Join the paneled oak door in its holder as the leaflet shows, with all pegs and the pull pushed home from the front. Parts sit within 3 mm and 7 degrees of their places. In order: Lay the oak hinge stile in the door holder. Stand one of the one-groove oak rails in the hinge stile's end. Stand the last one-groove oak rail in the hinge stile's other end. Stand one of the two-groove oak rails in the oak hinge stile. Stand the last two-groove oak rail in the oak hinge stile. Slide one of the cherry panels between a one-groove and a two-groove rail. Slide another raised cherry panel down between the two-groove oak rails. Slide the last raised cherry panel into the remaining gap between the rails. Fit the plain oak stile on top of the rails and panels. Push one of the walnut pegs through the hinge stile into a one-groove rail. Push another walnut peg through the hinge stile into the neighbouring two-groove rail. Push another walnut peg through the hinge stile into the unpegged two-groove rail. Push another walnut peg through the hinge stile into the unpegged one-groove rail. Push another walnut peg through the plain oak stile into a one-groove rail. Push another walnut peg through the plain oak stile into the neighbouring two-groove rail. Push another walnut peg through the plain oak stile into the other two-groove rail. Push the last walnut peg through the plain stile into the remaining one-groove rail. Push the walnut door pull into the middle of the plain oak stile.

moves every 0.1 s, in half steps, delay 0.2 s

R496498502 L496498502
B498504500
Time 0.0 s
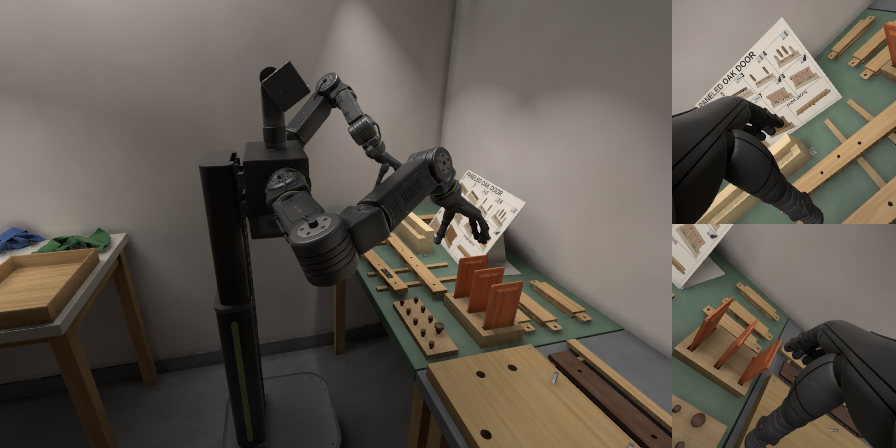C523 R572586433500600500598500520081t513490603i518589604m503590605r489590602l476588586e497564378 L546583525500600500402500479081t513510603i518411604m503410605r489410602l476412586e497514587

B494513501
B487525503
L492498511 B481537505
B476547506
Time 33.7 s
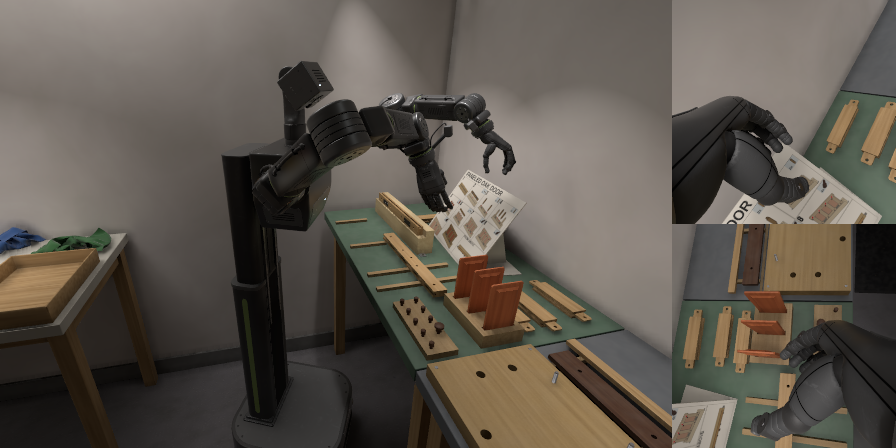C523 R576573461560563550496565424063t513501604i518577606m503577606r490577602l477578590e499524400 L627567497498600492406501533036t512485604i518437606m503437606r489436602l477435591e564529566

B540474440
B535479448
B528483458
B521487469
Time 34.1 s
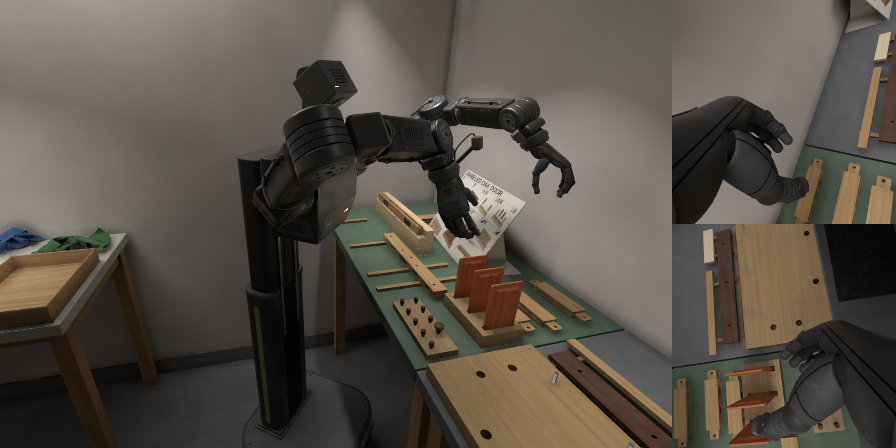C523 R578573424568562538482565426063t513501604i518577606m503577606r490577602l477578590e491524380 L634567449497600493414501550036t512485604i518437606m503437606r489436602l477435591e585529531

B514492480
B507497491
hold
hold
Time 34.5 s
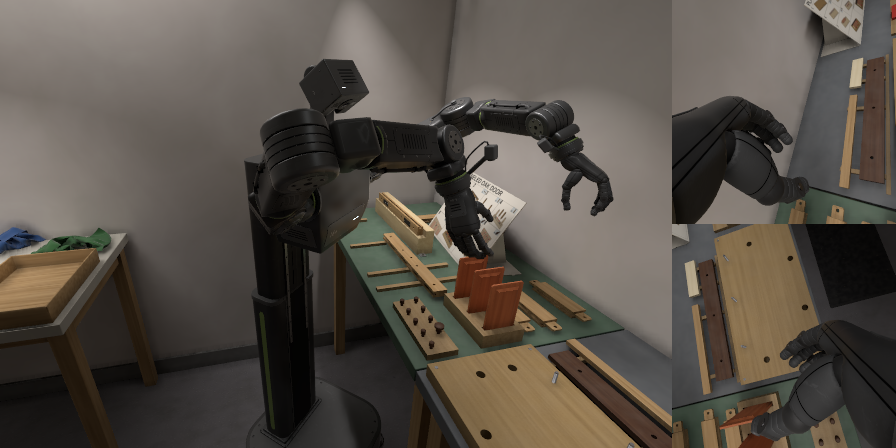C523 R576573407571562532476565428063t513501604i518577606m503577606r490577602l477578590e488524373 L634567428497600493418501557036t512485604i518437606m503437606r489436602l477435591e591529517

hold
hold
hold
hold
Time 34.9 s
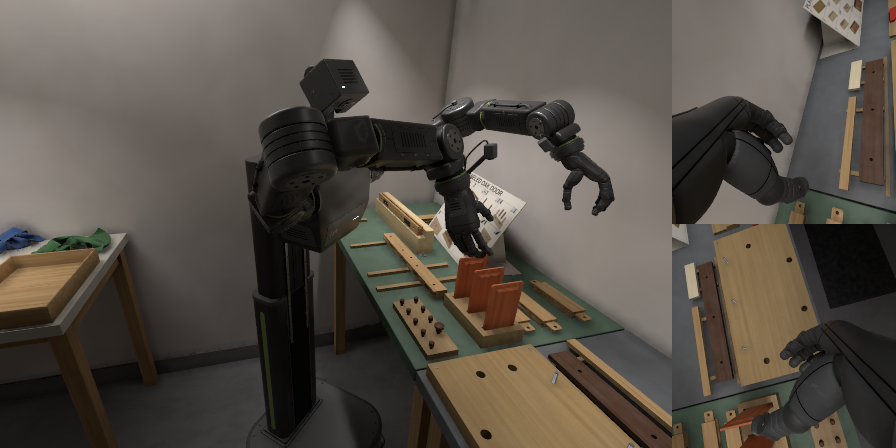C523 R576572409571562532476565428063t513501604i518577606m503577606r490577602l477578590e488524373 L634566429497600493418501557036t512485604i518437606m503437606r489436602l477435591e591530517

hold
hold
L500518513502494501500t500502501i500498500m500498500r500498500l500498500
L504542521502486504500t500507501i500492500m500492500r500492500l500492500
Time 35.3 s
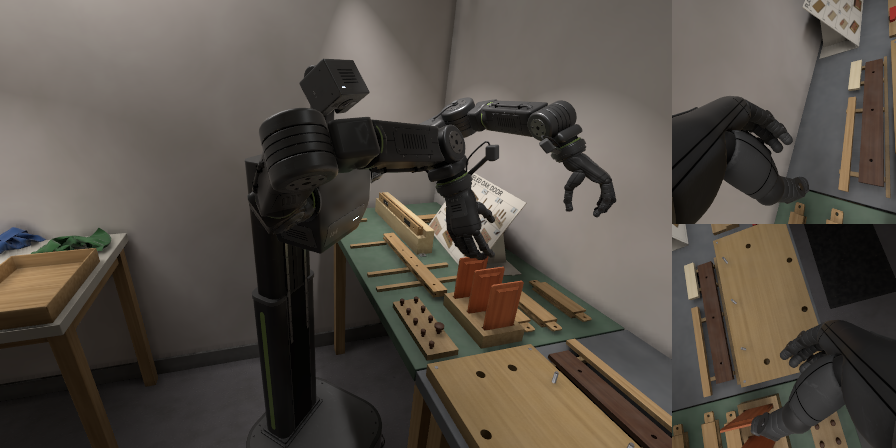C523 R577573408571562532476565428063t513501604i518577606m503577606r490577602l477578590e488524373 L635567429497600493418501557036t512485604i518437606m503437606r489436602l477435591e591530517

L511576538502476507500t500512500i500487500m500487500r500487500l500488499
L516602552506466509500
L518618563506460512500e514528521
L518628566506458512500e515530516
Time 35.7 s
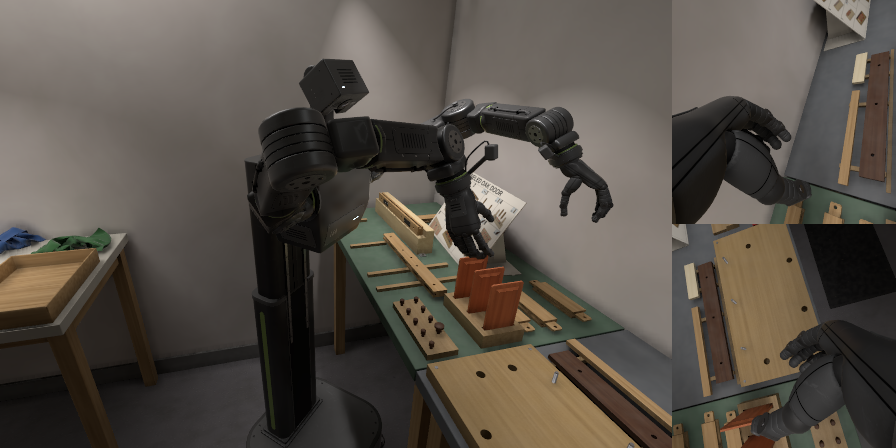C523 R576573408571562532476565428063t513501604i518577606m503577606r490577602l477578590e488524373 L636574432495600493413499550053t512493605i518427606m503427606r489427602l477425591e593532520

L520628567506458512500l500499500e515534514
L518628566507458510500l500500501e518544509
L519626564507458510500l500499500e523560510
L518622563507460510500
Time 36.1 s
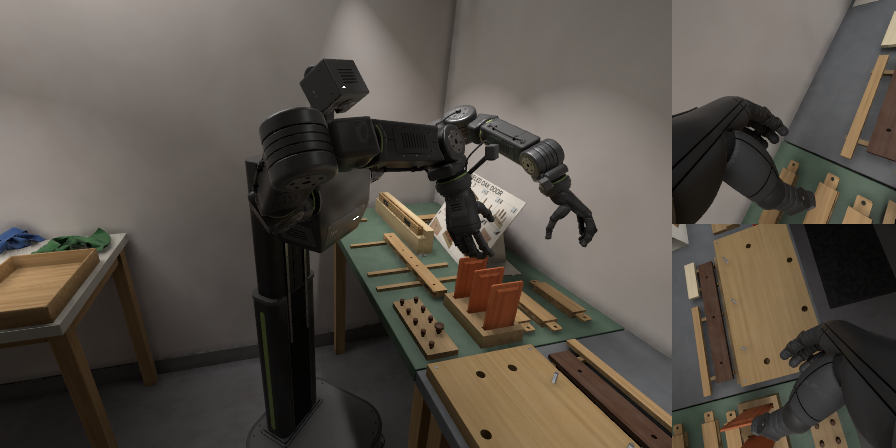C523 R577573408571562532476565428063t513501604i518577606m503577606r490577602l477578590e488524373 L639595443489599495404491528061t512497604i518424606m503424606r489423602l477422590e595538523

L518622563507460510500
L518624566507460510500l500501500e518574509
L518628566506458512500
L517628565506458512500
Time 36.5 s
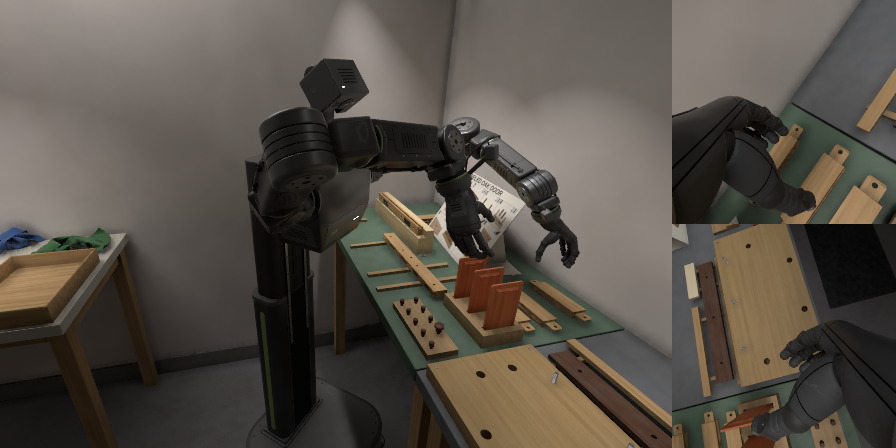C523 R577573408571562532476565428063t513501604i518577606m503577606r490577602l477578590e488524373 L642616453484599496401484505062t512498604i518424606m503424606r489423602l477421590e599548525

L514620555506464509500
L509606542504472505500
L502582524503484502500
L499556512
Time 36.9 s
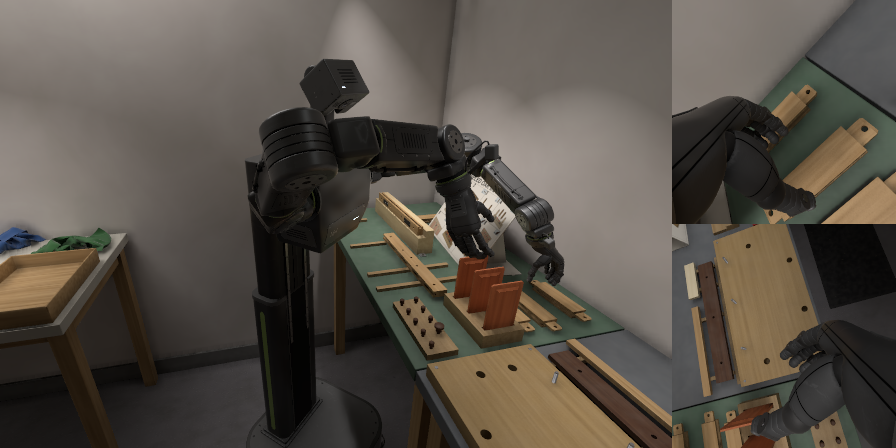C523 R577573408571563532476565428063t513501604i518577606m503577606r490577602l477578590e488524373 L645637463479598495404478482062t512498604i518424606m503424606r489423602l477422590e601560525

L496530505
hold
hold
hold
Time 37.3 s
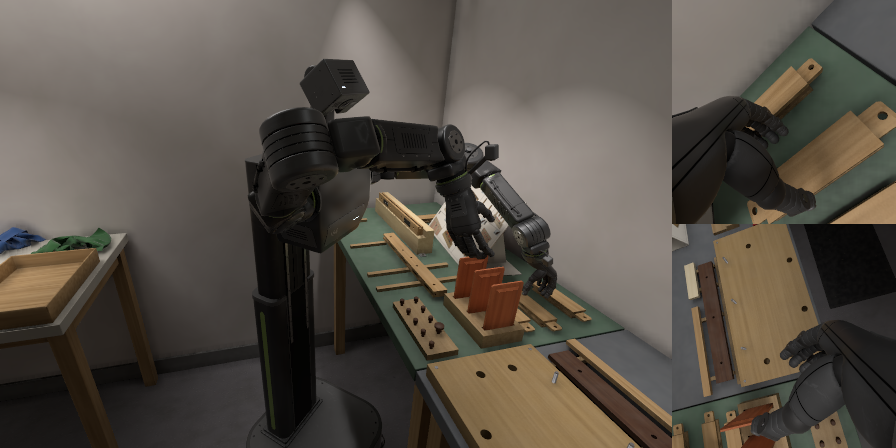C523 R577573408571563532476565428063t513501604i518577606m503577606r490577602l477578590e488524373 L645646465478597495405478477062t512498604i518424606m503424606r489423602l477422590e601564524

hold
hold
hold
L498498499
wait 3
L497502500
L496508499
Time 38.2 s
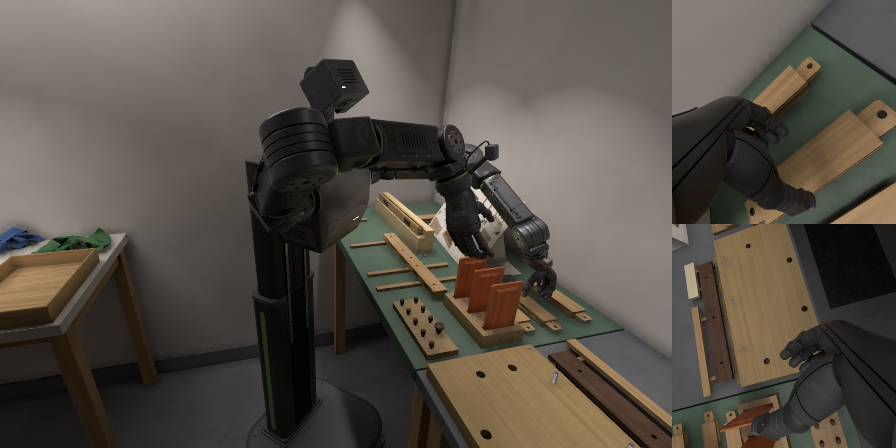C523 R577573408571563532476565428063t513501604i518577606m503577606r490577602l477578590e488524373 L645646465478597495405478477062t512498604i518424606m503424606r489423602l477422590e601564523

L493520500
L491528498e502526494
L488536499e499530494
L490536497
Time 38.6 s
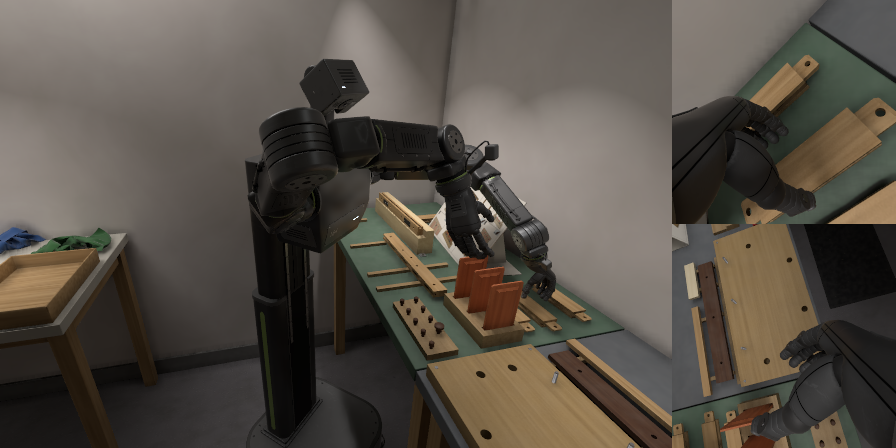C523 R577573408571563532476565428063t513501604i518577606m503577606r490577602l477578590e488524373 L645649465478597495405478477062t512498604i518424606m503424606r489423602l477422590e601566523

L491530498499500502500
L493522500
L494512501
hold
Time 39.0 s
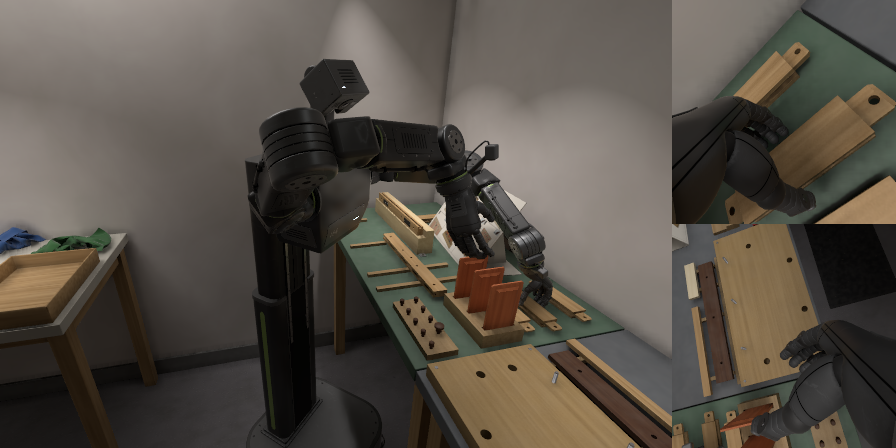C523 R577573408571562532476565428063t513501604i518577606m503577606r490577602l477578590e488524373 L644654465478597495405477477062t512498604i518424606m503424606r489423602l477422590e601570522

hold
Lt500496500i500501500m500503500r500503500l500507501
Lt500494500i500504500m500505500r500506500l500509501
Ll500509501
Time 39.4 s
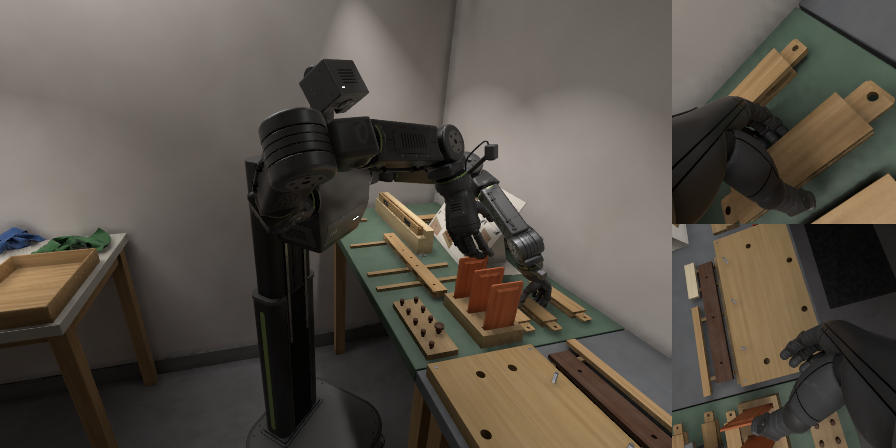C523 R576573408571562532476565428063t513501604i518577606m503577606r490577602l477578590e488524373 L644655465478597495405477477061t512497604i518424606m503424605r489423602l477423591e601570522

Lt500495500i500504500m500505500r500505500l500507501
Lt500495500i500505500m500505500r500505500l500507500
Lt500495500m500505500r500505500
Lt500495500i500505500m500505500r500505500l500504500
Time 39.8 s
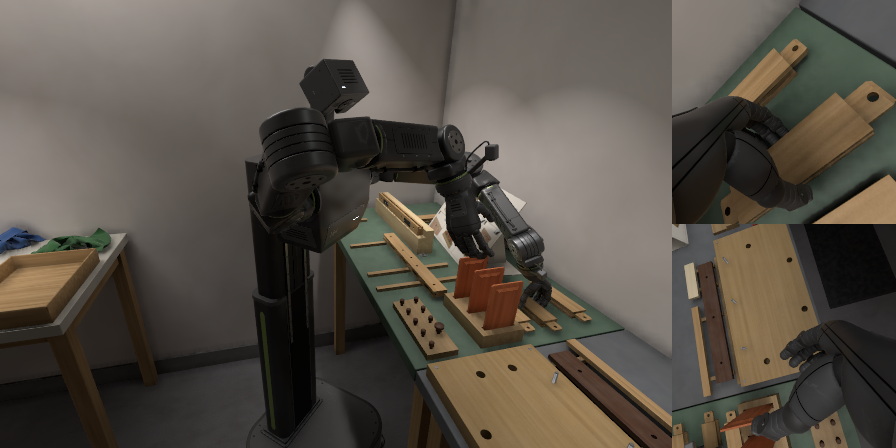C523 R577573408571563532476565428063t513501604i518577606m503577606r490577602l477578590e488524373 L644655465478597495405477477050t512491604i518426605m503430605r489430602l477434592e601570522

Lt500501500i500505500m500505500r500505500l500499500
Li500505500m500500499r500505500l500499500
Li500505500m500499500r500499500
Li500505500r500498500
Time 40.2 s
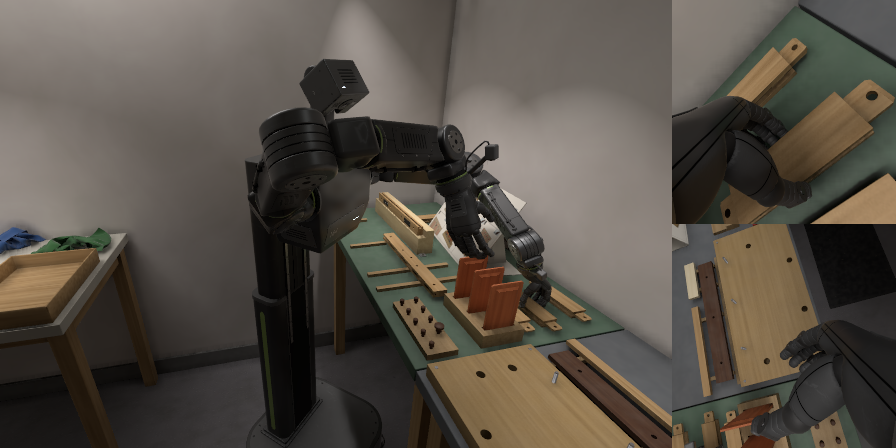C523 R577573408571563532476565428063t513501604i518577606m503577606r490577602l477578590e488524373 L643655465478597495405477477045t512491604i518432605m503434605r489435602l477436592e601570522

Li500505500
Lt501486499i500506499m500504499r500501500l500501500
Lt502472495i499512498m500507499r500503500l500502500
Lt503462489i499518496m500510498r500505500
Lm500509498l500502500
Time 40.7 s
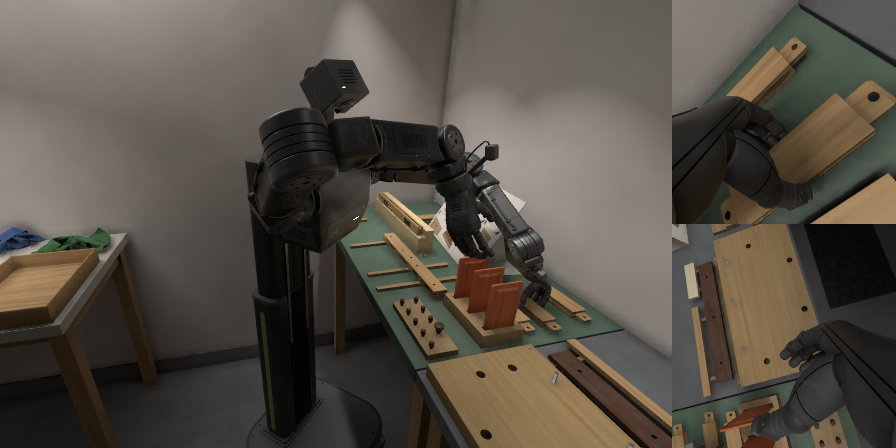C523 R577573408571562532476565428063t513501604i518577606m503577606r490577602l477578590e488524373 L643655465478597495405477477043t512490604i518435605m503434605r489434602l477436591e601570522

Lt503464488i500522494m500512497r501505499l500503500
Lr501506499
hold
hold
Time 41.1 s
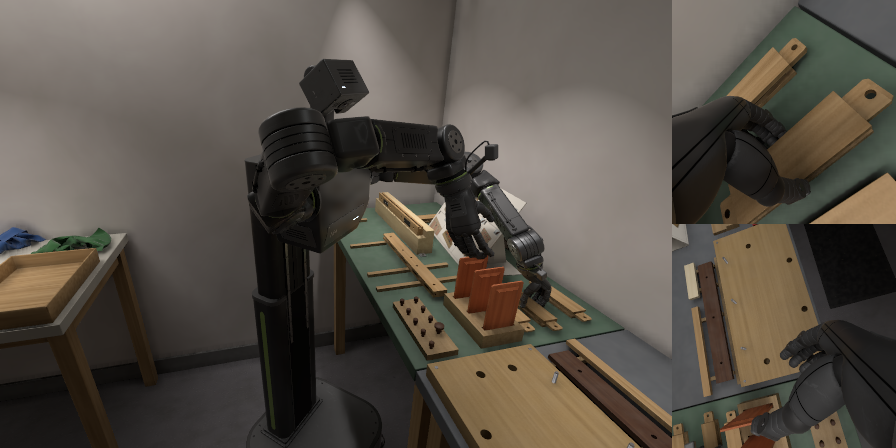C523 R577573408571563532476565428063t513501604i518577606m503577606r490577602l477578590e488524373 L643655465478597495405477477040t513488605i518435605m503435605r490436602l477438592e601570522

hold
L497490500
L497478500
L497460500
L496442502
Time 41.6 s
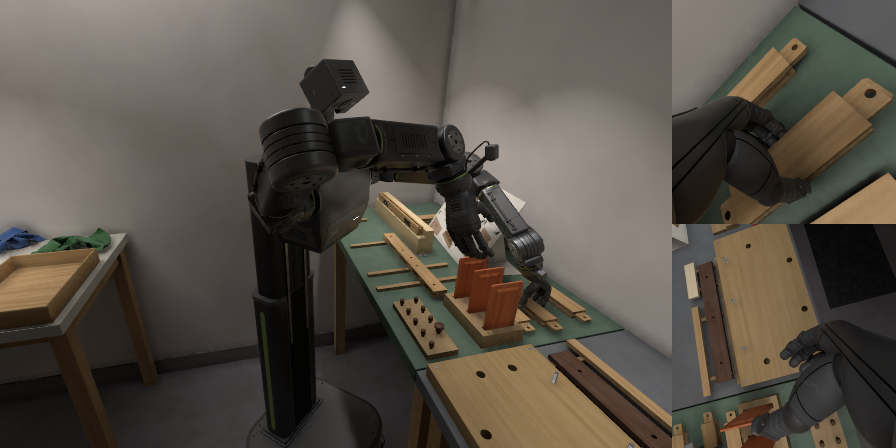C523 R577573408571563532476565428063t513501604i518577606m503577606r490577602l477578590e488524373 L643654465478597495405477477040t514488605i518435605m503435605r490436602l477438592e601569522

L495422504
L491406506
L487392508e495442526
L484382508
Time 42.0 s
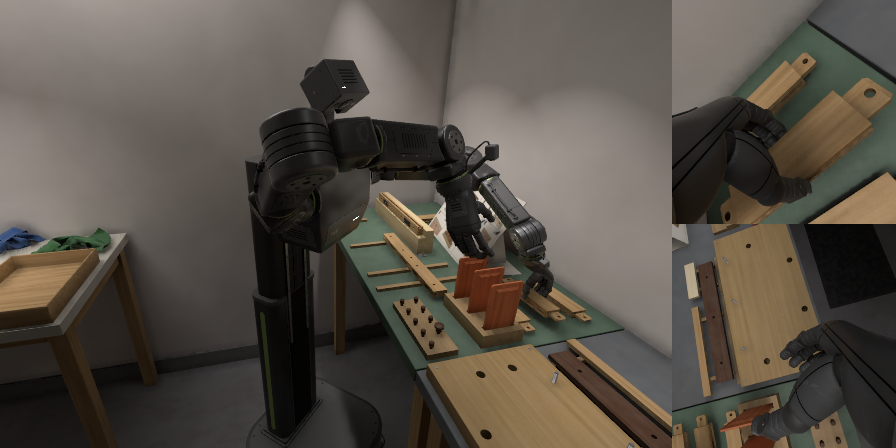C523 R577573408571562532476565428063t513501604i518577606m503577606r490577602l477578590e488524373 L643643465478597494405477477040t514488605i518435605m503435605r490436602l477438592e601564526

L483376510
L483374510e487434525
L483372510t500464488l501502500e482424517
L482370511e476412512
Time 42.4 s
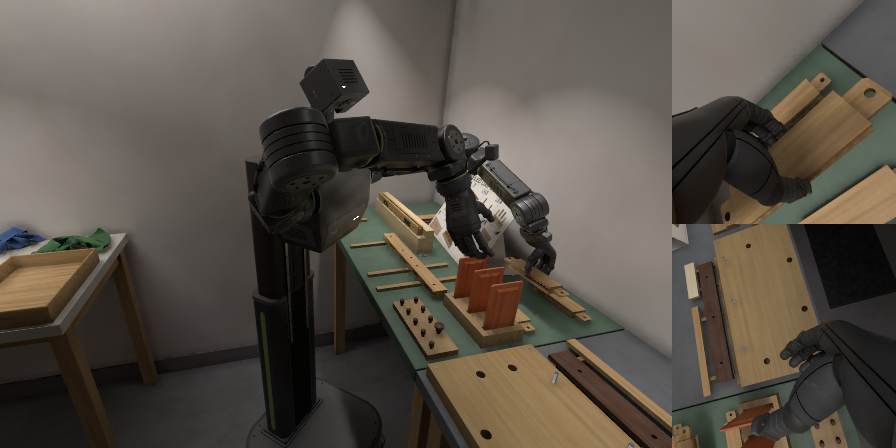C523 R577573408571562532476565428063t513501604i518577606m503577606r490577602l477578590e488524373 L641624466478597494405477477040t514488605i518435605m503435605r490436602l477438592e600554532

L482368511e471408509
L482372511e470416507
L483392510e474434505
L487418508e477450500
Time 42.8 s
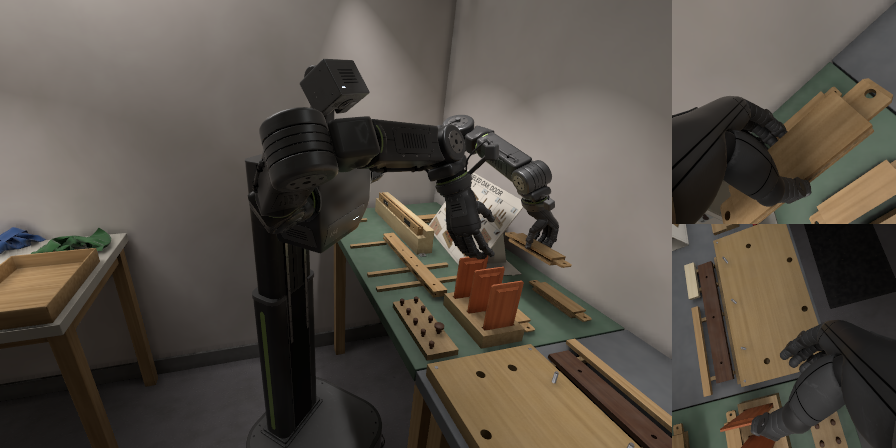C523 R577573408571563532476565428063t513501604i518577606m503577606r490577602l477578590e488524373 L638603468478597494405477477040t513488605i518435605m503435605r490436602l478438592e595540534

L492450504
L496474502
hold
hold
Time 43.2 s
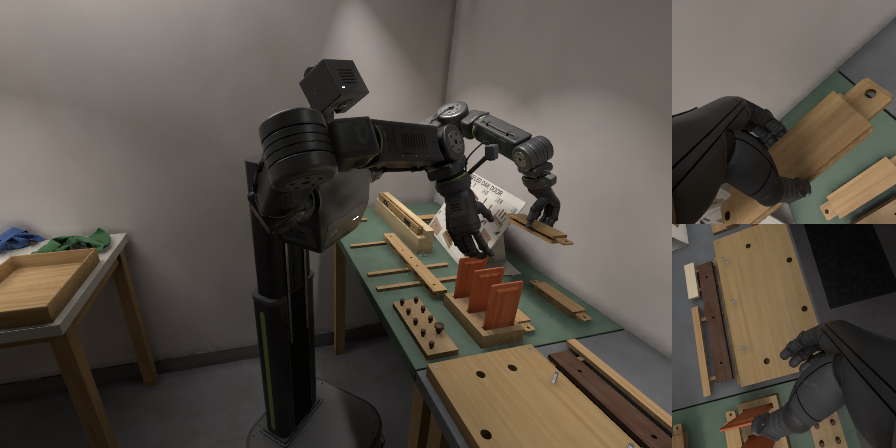C523 R577573408571563532476565428063t513501604i518577606m503577606r490577602l477578590e488524373 L637593469478597494405477477040t513488605i518435605m503435605r490436602l478438592e592533535

hold
hold
B498499506
B494498516
B490496528
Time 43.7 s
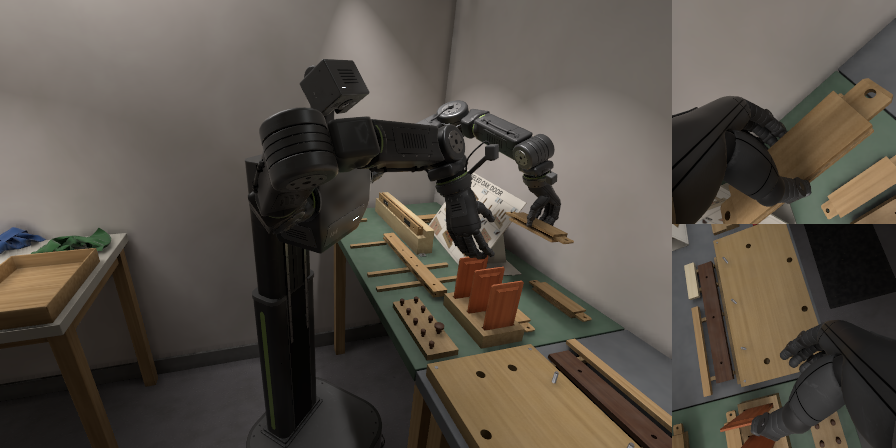C523 R577573409571563532476565428063t513501604i518577606m503577606r490577602l477578590e489524373 L637593469477597494406477477040t513488605i518435605m503435605r490436602l478438592e592533536

B487494538
B483492549
B480491558
B477490566
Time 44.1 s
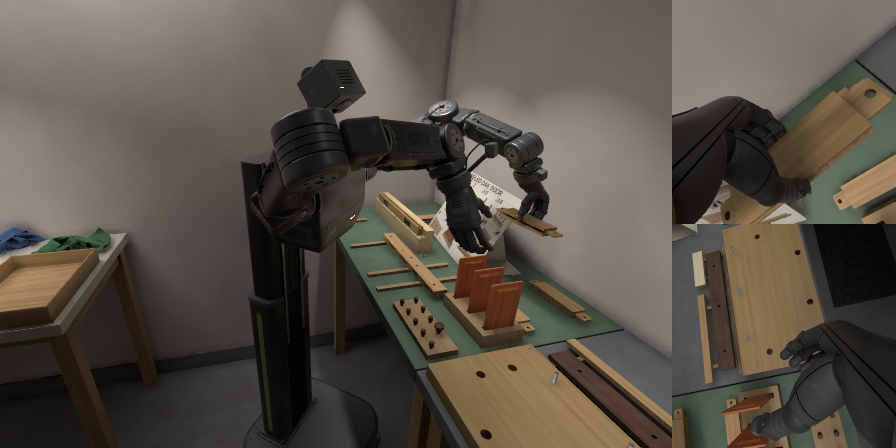C523 R579573418568563538482565426063t513501604i518577606m503577606r490577602l477578590e495524375 L633593484478597492408477469040t513488605i518435605m503435605r490436602l478438592e580533548

B475488572
B474487577
B473487580
L497498498501500498500 B472487581
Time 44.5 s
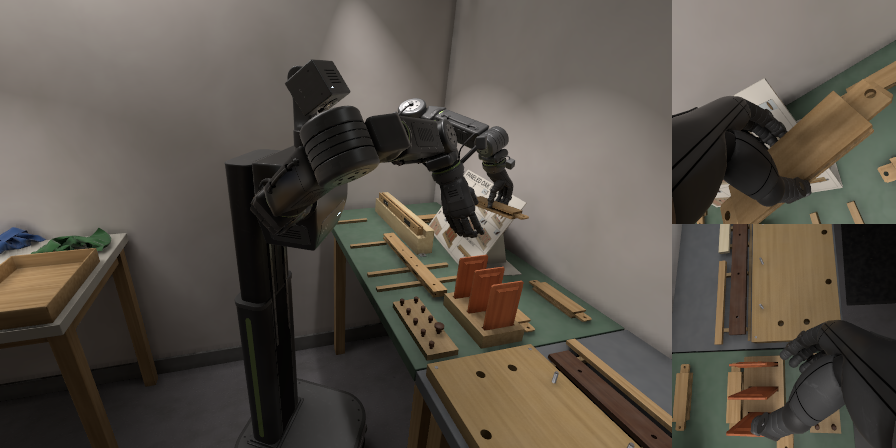C523 R580573439559563551497565424063t513501604i518577606m503577606r490577602l477578590e507524381 L620593515480597488416477451040t513488605i518435605m503435605r490436602l478438592e554533568

B472487581
B473487579
Lt499464488i499521495m501511497r500505499l499501500 B475488575
B477489568
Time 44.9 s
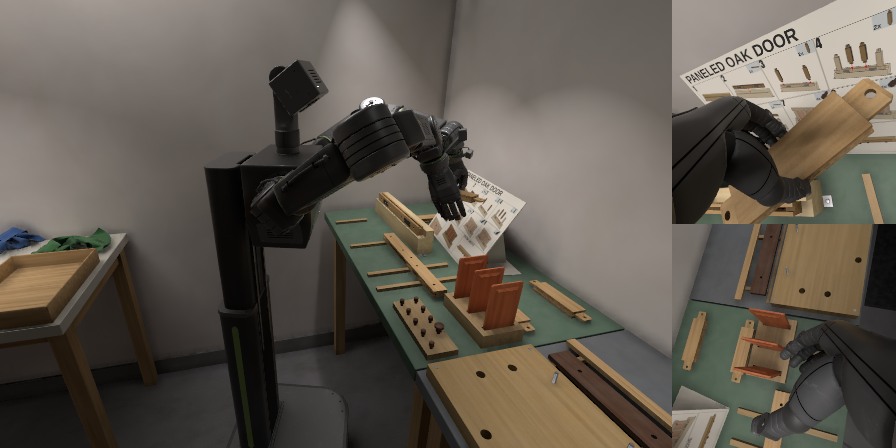C523 R575573465545563563515565425063t513501604i518577606m503577606r490577602l477578590e518524391 L597593547484597484430477433040t513488605i518435605m503435605r490436602l478438592e521533583

B479490561
B481491553
B485493543
B489495532
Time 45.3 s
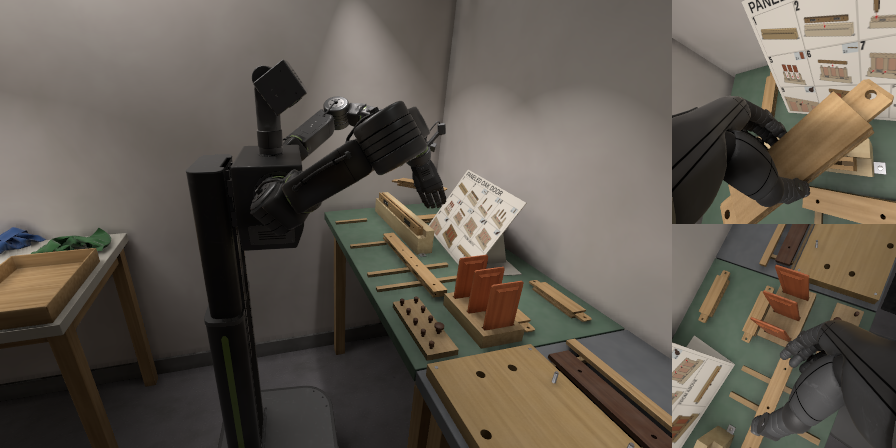C523 R567573484532563571529565430063t513501604i518577606m503577606r490577602l477578590e525524400 L573593569487597481444477420040t512488605i517435605m503435605r489436602l477438592e493533589

B493497521
B497499510
hold
hold
